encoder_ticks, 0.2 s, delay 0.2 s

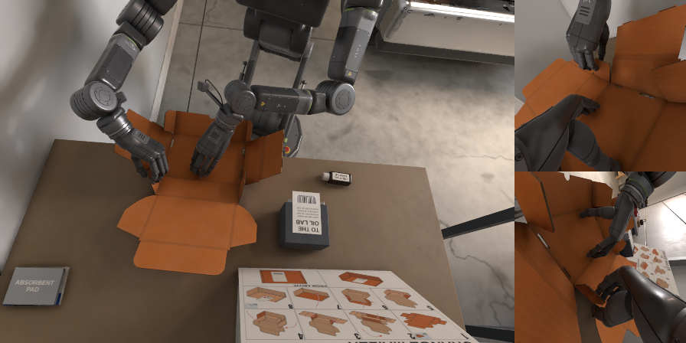R joints 65 21 -41 49 82 -74 -106, 659 -163 870, 50 8 -86, -27 96 -7, 14, tips 15 31 124, 21 60 125, 4 60 125, -13 60 122, -27 62 109. L joints 49 8 -57 87 19 -73 47, 530 -61 816, 2 -12 -99, -97 25 -5, 96, tips 15 12 122, 21 -105 125, 4 -105 126, -13 -105 122, -28 -103 103. Torso joints 276. Base. Camera 879 135 1570, -42 -4 -90, -31 95 10
2792,2289,1582,2607,2978,1202,838,14,15,31,124,21,60,125,4,60,125,-13,60,122,-27,62,109,2604,2134,1397,3038,2262,1216,2585,96,15,12,122,21,-105,125,4,-105,126,-13,-105,122,-28,-103,103,276,0,0,2048

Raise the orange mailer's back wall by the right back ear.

2795,2287,1582,2602,2978,1201,835,2,15,38,124,21,52,125,4,54,125,-13,50,122,-27,54,109,2595,2132,1392,3018,2266,1229,2583,96,18,8,123,21,-105,125,4,-108,126,-12,-106,122,-28,-103,103,275,0,0,2048
